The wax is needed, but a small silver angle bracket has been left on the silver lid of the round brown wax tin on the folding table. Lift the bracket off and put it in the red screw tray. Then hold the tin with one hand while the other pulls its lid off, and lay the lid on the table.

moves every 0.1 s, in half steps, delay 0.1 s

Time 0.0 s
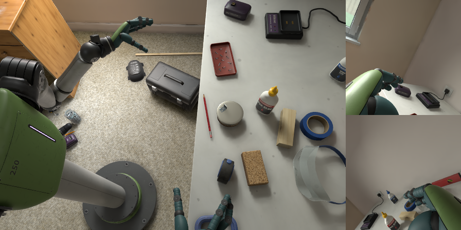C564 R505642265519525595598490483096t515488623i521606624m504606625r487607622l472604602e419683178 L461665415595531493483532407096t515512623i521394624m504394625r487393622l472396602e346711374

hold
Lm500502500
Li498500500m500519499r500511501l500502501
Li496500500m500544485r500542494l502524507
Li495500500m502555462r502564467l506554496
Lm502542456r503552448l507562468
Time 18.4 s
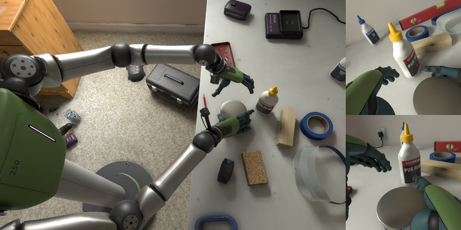C564 R536719351502571571599491506096t515519627i527644597m502626619r485633608l461625583e453674254 L542706368504597476400503494096t515526615i521381616m504381618r487381614l472385594e435675400

R500500500e503496495 L502530466t500502498i500502501m500502501
R500500500500500497500e502498496 L502524466t500500499m500503503
L501518467t499500500i500498499m500499500
L501510470t500496502i500501500m500500499
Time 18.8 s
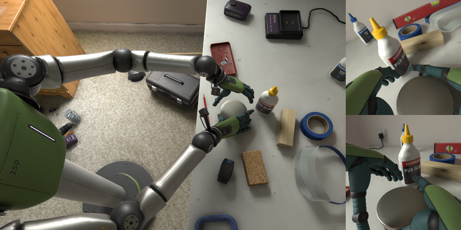C564 R536719351503571571599490506096t516519627i527644597m502625619r485633608l461625583e453673254 L543712361504597476400502494096t515526615i521382616m504382618r487382614l472385594e436678396

L500506476t500499501i500501501m500501501
L500504479t500499501i500501501m500502501
L500504482t500496502i500502501m500503501
L501502489t500500501i500500501m500501500
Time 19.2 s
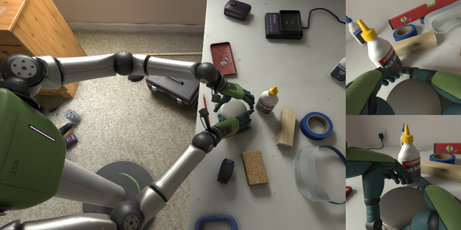C564 R536719351503571571599490506096t516520627i527644597m502625619r485633608l461625583e454673254 L543713355504597476400503494096t515524616i521382617m504382618r487382614l472385594e436679393

Lt500501500
Lm500499500
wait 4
R500502500
hold
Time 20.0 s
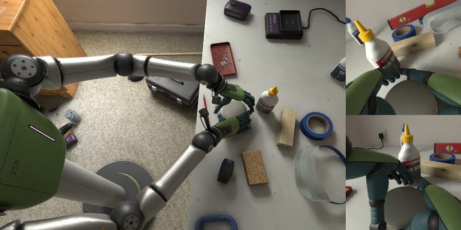C564 R536719351503571571599490506096t516520627i527644597m502625619r485633608l461625583e453673254 L543713354504597476400503494096t515524617i521382618m504382618r487382614l472385594e437680393

hold
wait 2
Lt500494504i500509505m500505504r500504503l500505504
Lt500488506i500514507m500510506r500510507l500510508
Lt500488506i500514507m500512507r500511507l500511508
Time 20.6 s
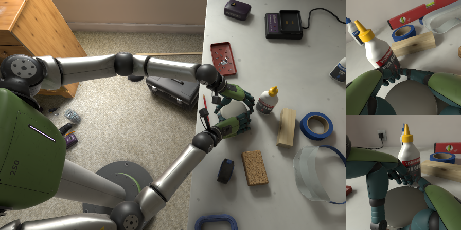C564 R536720351503571571599490506096t517520627i527644597m502625619r485633608l461625583e453673254 L543713354504597476400503494096t515522619i521386620m504385620r487384616l472387596e437680393

Lt500491504i500509504m500512504r500512504l500509506
Lt500494502i500499500m500504502r500506501
Lt501500500m500504500r500505500
Lt501491502i500505501m500502500r500504500l500503501
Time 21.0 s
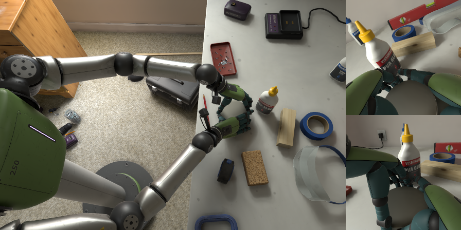C564 R536720351503571571599490506096t517520627i527644597m502625619r485633608l461625583e453673254 L543713354504597476400503494096t514513623i521393624m504395625r487396621l472398604e437679393

R500500500 Lt501475505i500515504m500507501
Lt501458504i499523505m500511501
Lt501455503i499524505m500513501
Lt501454502i499527505m500516500r500501500l500500501
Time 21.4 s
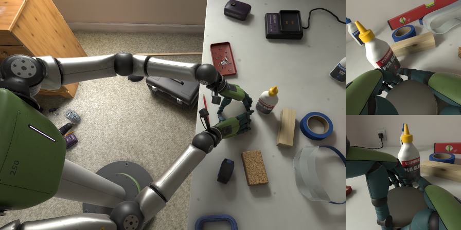C564 R536720350503571571599490506096t517520627i527644597m502626619r485633608l461625583e453673254 L543713354504597476400503494096t515510624i521394624m504396625r487400621l472401605e437679393

L500500500501500504500r500503500l500501501
L500498500501500507500i498528505
L502498499499500508500t501456502
R500500500 L502496499499500508500
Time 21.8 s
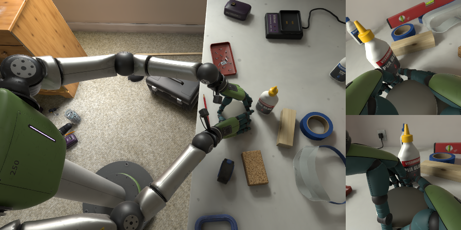C564 R536720350503571571599490506096t517520627i527644597m501626619r485633608l461625583e453673254 L543713354501597476400500494096t514509624i522394624m503397625r487402621l472402605e438679392

L502494499499500508500
L502494499499500508500
L501492502499500508500t503456502r500505501
L501492502501500507500
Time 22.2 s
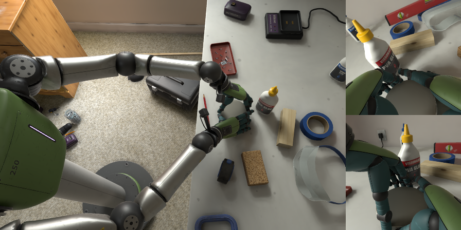C564 R536719350503571571599490506096t518520627i527644597m501625619r485633608l461625583e453673253 L543712354496597476400495494096t513508624i521394624m503396625r487402621l472402605e440677391

hold
hold
L499498498500500503500t503456501i499524504m501514500r501502500
Ll500501501
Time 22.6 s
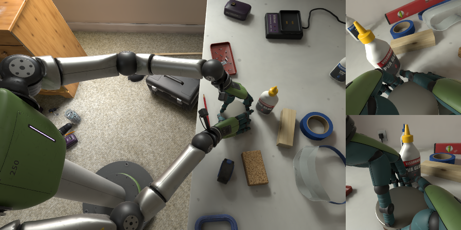C564 R536720350503571571599489506096t516520627i527644597m503625619r485633608l461625583e453673253 L543711355494597476401492494086t515500626i521398626m503399626r487406622l472402605e441676390

Lt502466500r500501500
Lt502469500i499521503
L500500500500500500500t502470500m501512500
hold
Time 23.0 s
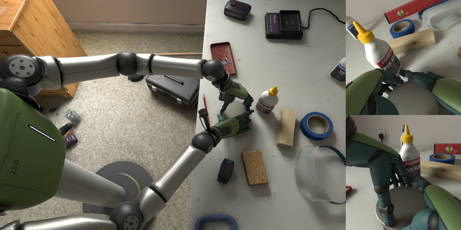C564 R536720350503571571599489506096t516520627i527644597m503625619r485633608l461625583e453674253 L543711355493597476401492494086t514499626i521398625m503399625r487405622l472404607e441675390

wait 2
Lt501473501i499518504m501510501r500501500
Lt500488501i500508502m500505500l500499500
Lt500501500i500501500m500499500r500499500
Li500499500
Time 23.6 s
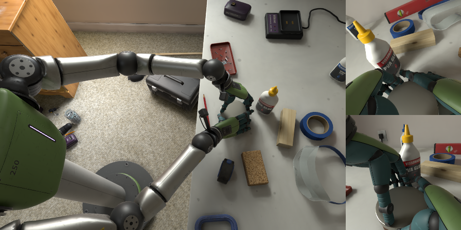C564 R536720350503571571599489506096t517520627i527644597m503625619r485633608l461625583e453673253 L543711355493597476401491493087t514500626i521397625m503399626r487406622l472404607e442675390

Lt500502500m500498500r500498500l500498499
Lt500503499i500497499m500497500r500497500l500498499
Lt500505499i500496499m500496500r500495500l500497498
Lt500516494i500489494m501490496r500485497l501492496
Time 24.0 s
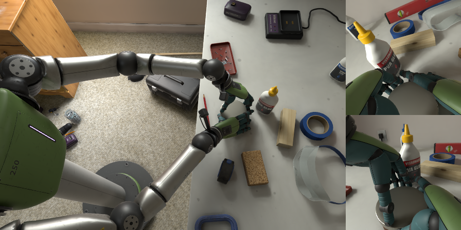C564 R536720350503571571599489506096t517520627i527644597m503625619r485633608l461625583e453673253 L543711355493597476401492493090t514501626i521396625m503397625r487404622l472402606e442675390

Lt500526489i500485491m501487493r500481494l500483489
Lt498520490i500489493r500484493
Lt500509495i500495497r500491495
Lt501500499
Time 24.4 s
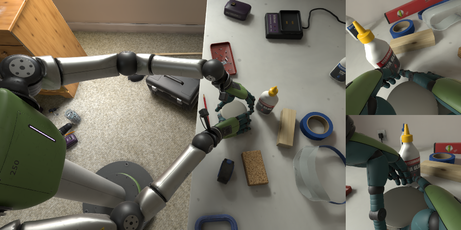C564 R536720350503571571599490506096t517520627i527644597m502625619r485633608l461625583e453673254 L543711355493597476401492494096t514524617i521383617m504384620r487385617l472388596e441675390

Lt501499501
Li500501500
hold
hold
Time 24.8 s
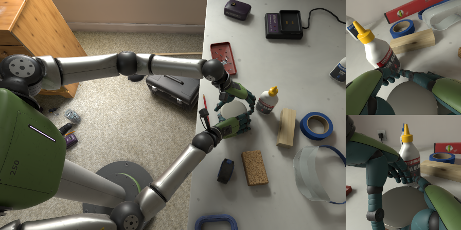C564 R536720350503571571599490506096t517520627i527644597m502625619r485633608l461625583e453673254 L543711355493597476401492494096t515524617i521382617m504382619r487382615l472385595e441676390

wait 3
L500504500500502497500
L497508500499504493500
L496512501499504490500
L496512501501504489500
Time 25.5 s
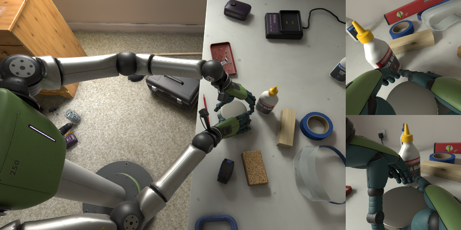C564 R536720350503571571599490506096t517520627i527644597m502625619r485633608l461625583e453673254 L543712355495597476400494495096t514524617i521383617m504382619r487382615l472385595e440677391

L497512500501504489500
L500508500501504492500
L500506500499502496500
hold
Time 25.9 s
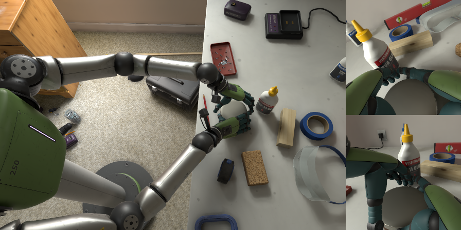C564 R536720350503571571599490506096t517520627i527644597m502625619r485633608l461625583e453673254 L543714355502597476400502498096t514524617i521383617m504382619r487382615l472385595e437679393

hold
Lt501499500m500501501r500501501l500501501
Lt501493504i500505504m500507504r500506504l500506505
Lt500488507i500511507m500512507r500512507l500511508
Li500512507m500512506r500512506l500511507
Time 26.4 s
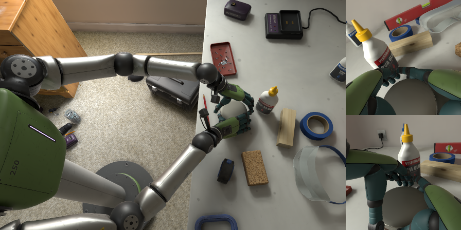C564 R536720350503571571599490506096t517520627i527644597m502625619r485633608l461625583e453673254 L543714355503597476400502498096t515521619i521385619m504386621r487385617l472389597e437680393

Lt500491504i500513505m500511503r500512503l500507505
Lt500497501i500504501m500505500r500504501
Li500502501m501500500r500504500
Lt500480505i500508503m500503501l500502501
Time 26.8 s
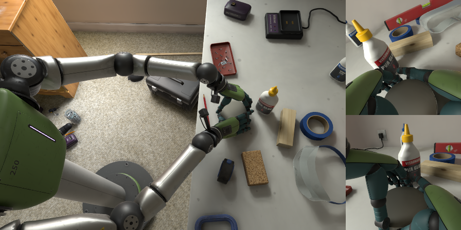C564 R536720350503571571599490506096t517520627i527644597m502625619r485633608l461625583e453673254 L543714355503597476400502498096t515514622i521393624m504397625r487397622l472398603e437680393

Lt501464505i499518505m500509501
Lt501454503i499525505m500513501
Li499526505
Lt501456502i499527505m501516500r500502500l500501501
Li498528506
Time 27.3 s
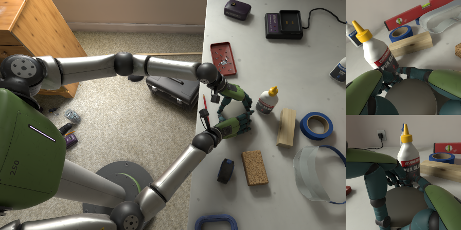C564 R536720350503571571599490506096t517520627i527644597m502625619r485633608l461625583e453673254 L543714355503597475400502498096t515509624i522392623m503395625r487399621l472400604e437679393

hold
hold
Rt511510500m502488505
Rt499479499m500515492
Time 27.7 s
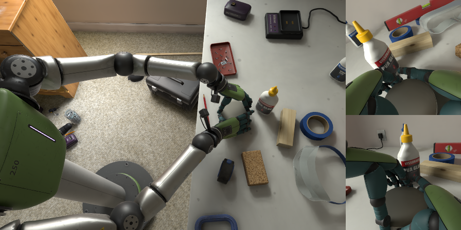C564 R536720350503571571599490506096t517520627i527644597m501625619r485633608l461625583e453673254 L543714355503597475400502498096t515509624i522392623m503396625r487401621l472401605e437679393

Rt500479499m500516491
Rt503480498m500516490
Rt502490499m501510493
Rt497497500m502503500
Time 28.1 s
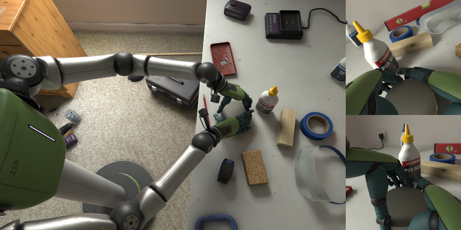C564 R536719351503571571599489506096t519502626i527644597m502640611r485633608l461625583e453673254 L543714355503597475400503498096t514510624i522393624m503396625r487401621l472401605e437679393

Rt493500500m502499503
Rm501498503 Lt503457502
Rm501499502
Rt499500500
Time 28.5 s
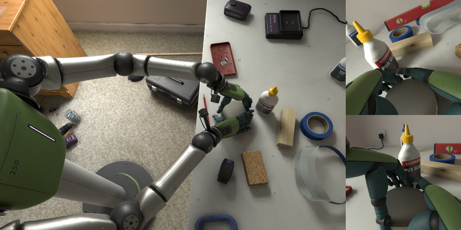C564 R536719350503571571599489506096t515499626i527644597m504643611r485633608l461625583e453673254 L543714355503597475400503498096t514510624i522393624m503396625r487401621l472401605e437679393

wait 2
R500502497
R499502496e505496493
R500504494e506492492
R500502494e506492492
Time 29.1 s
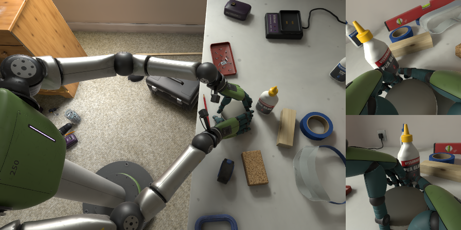C564 R536720350503571571599489506096t514499626i527644597m504643612r485633608l461625583e454673253 L543714355503597475400503498096t514510624i522393624m503396625r487401621l472401605e437679393

R499502496
Rt498499499
hold
Rt496496499
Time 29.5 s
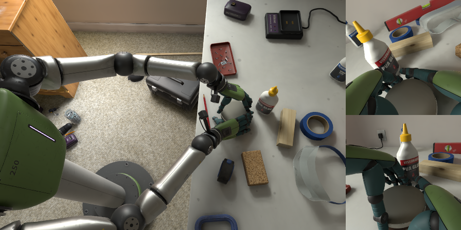C564 R536720349503571571599489506096t514499626i527644597m504643612r485633608l461625583e454672252 L543714355503597475400503498096t515510624i522393624m503396625r487401621l472401605e437679393

Rt508493499m500493505
Rt509492498m500484510 Lt503458503i497528506m502515501
Rt514497499m500484510
Rt499509500m500488506
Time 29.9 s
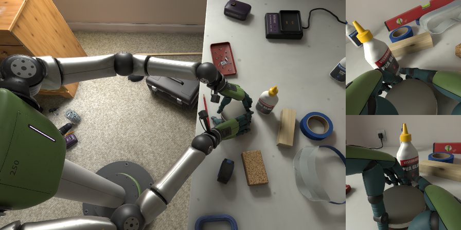C564 R536720349503571571599489506096t519492625i527644597m504636617r485633608l461625583e454672252 L543714355503597475400503498096t515510624i522393624m503396625r487401621l472401605e437679393

Rt492522503m500505497
Rt490540502
Rt496532502m500492503
Rt500522500m500483508
